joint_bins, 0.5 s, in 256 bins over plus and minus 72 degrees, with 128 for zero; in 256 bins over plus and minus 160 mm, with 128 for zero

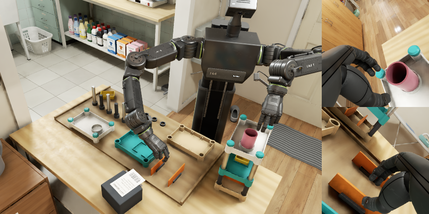R joints 86 54 -106 72 140 -45 -72, 588 -266 919, 6 14 -99, 43 89 15, 28, tips 13 19 104, 20 60 105, 5 60 105, -8 34 56, -18 33 50. L joints 119 30 -104 86 90 -65 44, 607 84 1180, 0 0 -100, -97 26 0, 40, tips 13 -13 104, 20 -65 105, 5 -66 106, -9 -34 56, -18 -33 50. Torso joints 740. Base. Camera 1388 -206 1796, -79 -7 -61, -13 99 6

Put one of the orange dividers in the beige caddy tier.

118 125 133 122 131 130 119 44 128 134 128 128 120 128 128 121 128 128 128 128 128 128 128 128 128 128 128 128 128 128 125 128 128 128 128 128 128 128 128 128 128 128 128 128 128 128 128 128 128 128
